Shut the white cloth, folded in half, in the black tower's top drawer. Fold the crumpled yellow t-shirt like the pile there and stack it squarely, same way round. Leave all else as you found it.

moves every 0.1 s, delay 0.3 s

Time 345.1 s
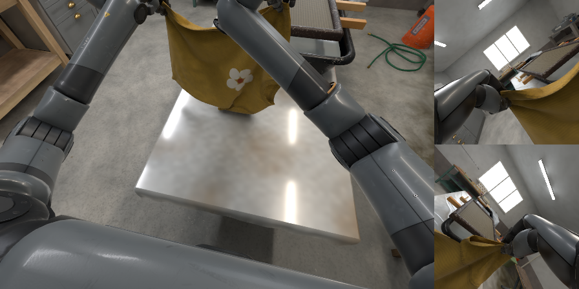C557 R541555396544582537529448580000t516542624i524553625m506551626r487548621e568570299 L460570425518585549470552420000t516453622i524444626m506455624r487453621e415581308 E512557

R507476518500501500500 L509471522500501500500
R506477517500501500500 L509471522500501501500
R505478515 L508473521
R505481513499501500500 L507477518
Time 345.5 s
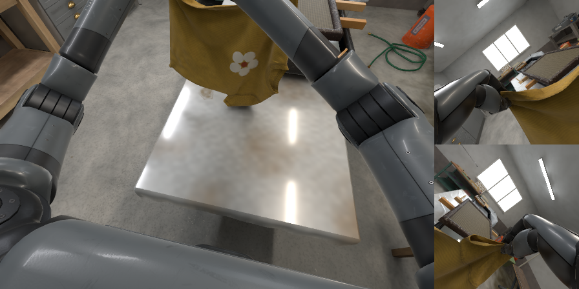C557 R545544405545582535530449580000t516542624i524553625m506551626r487548621e564558303 L464558435518586547469551420000t516453622i524444626m506455624r487453621e424569318 E512557

R504485510 L506482514500500500500
R502489507 L504486510
R501494504 L502493505
L500497501
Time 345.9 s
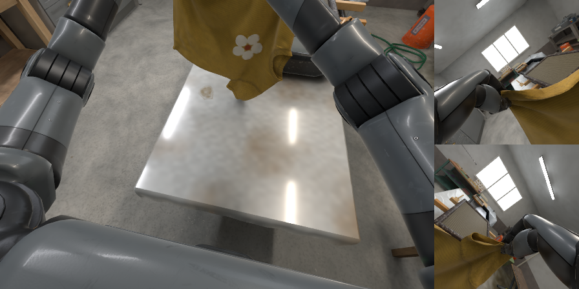C557 R547536411546583533532450581000t516542624i524553625m506551626r487548621e558548304 L467548444518587546468550419000t516453622i524444626m506455624r487453621e433557324 E512557

hold
hold
hold
hold
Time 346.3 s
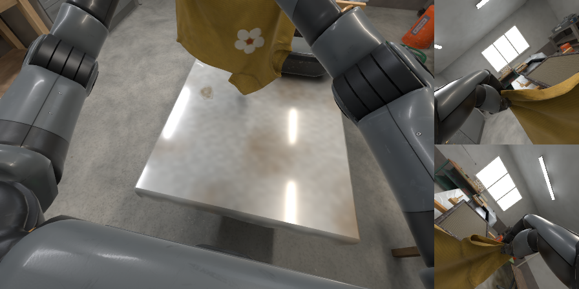C557 R547535412546582533532450581000t516542624i524553625m506551626r487548621e558547304 L468546445518587546468550419000t516453622i524444626m506455624r487453621e435555325 E512557

hold
hold
hold
hold
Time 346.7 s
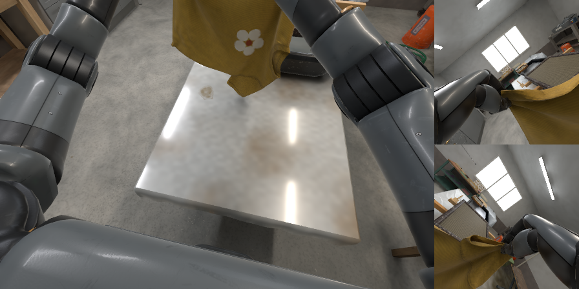C557 R547535412546582533532450581000t516542624i524553625m506551626r487548621e558547304 L468546445518587547468550419000t516453622i524444626m506455624r487453621e435555325 E512557

hold
hold
hold
hold
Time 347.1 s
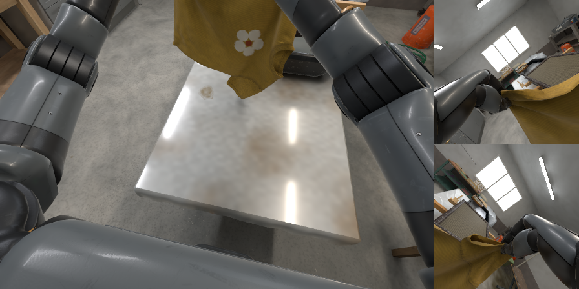C557 R548535412546582533532450581000t516542624i524553625m506551626r487548621e558547304 L468546445518587547468550419000t516453622i524444626m506455624r487453621e435555325 E512557

hold
hold
hold
hold
